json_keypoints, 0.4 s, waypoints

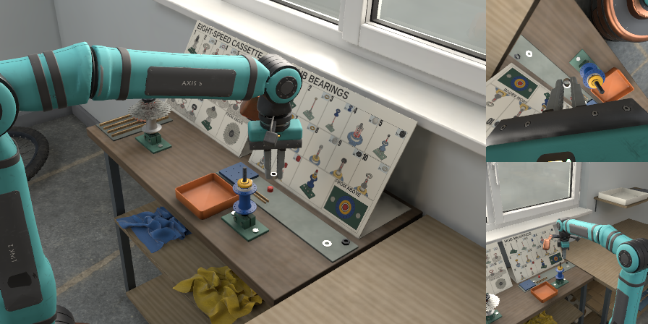R 599 -95 174, 0 -1 -100, -86 51 0, 14. Camera -57 -912 873, 48 69 -54, 82 -58 0
{"arm": {"points": [598.9, -94.3, 294.0, 613.8, -104.0, 174.1, 584.3, -86.4, 173.9]}}

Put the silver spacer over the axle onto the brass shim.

{"arm": {"points": [562.9, -34.7, 310.9, 576.4, -43.0, 190.9, 549.2, -26.8, 190.9]}}
